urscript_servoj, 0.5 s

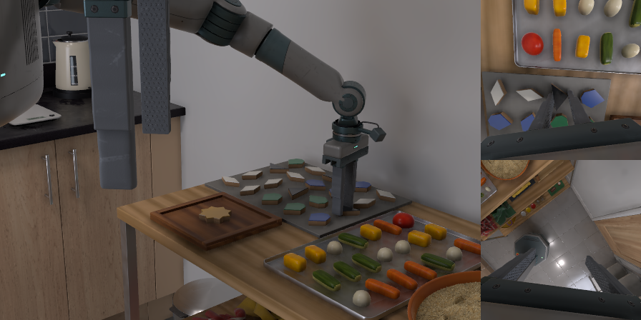R joints -2 119 8 125 118 -78 34, 405 -446 1331, 0 0 -100, 0 -100 0, 128. L joints 71 48 -104 56 95 -59 -26, 656 528 888, 0 1 -100, -56 -83 0, 36. Torso joints 915. Base. Camera 521 -952 1487, -7 95 -32, 100 7 1
servoj([-0.0310, 2.0853, 0.1434, 2.1745, 2.0580, -1.3656, 0.5983]) # right
rq_move(0) # right
servoj([1.2312, 0.8332, -1.8199, 0.9698, 1.6599, -1.0293, -0.4549]) # left
rq_move(183) # left
set_torso([0.915])
set_base([0.000, 0.000, 0.0000])

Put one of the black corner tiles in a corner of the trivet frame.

servoj([-0.0270, 2.0844, 0.1416, 2.1767, 2.0578, -1.3667, 0.5993]) # right
servoj([1.2900, 0.9312, -1.8350, 1.1938, 1.5847, -1.0478, -0.2746]) # left
rq_move(191) # left
set_base([0.000, 0.000, -0.0001])
